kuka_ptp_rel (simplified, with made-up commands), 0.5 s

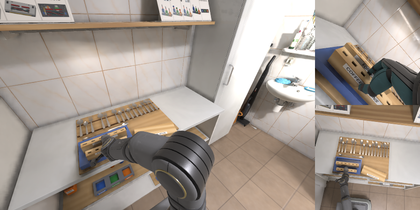R joints -14 1 9 130 -99 17 112, 486 134 82, 28 1 -96, 96 2 28, 12, tips 13 22 104, 12 56 105, 5 38 53. Torso joints 450. Base. Head -30 35. Camera 16 115 620, 71 -41 -57, -50 -86 0

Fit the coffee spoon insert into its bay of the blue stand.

PTP_REL {A1 1.63, A2 3.43, A3 0.54, A4 -4.94, A5 24.28, A6 -0.54, A7 -25.00}
GRIP(0.0)
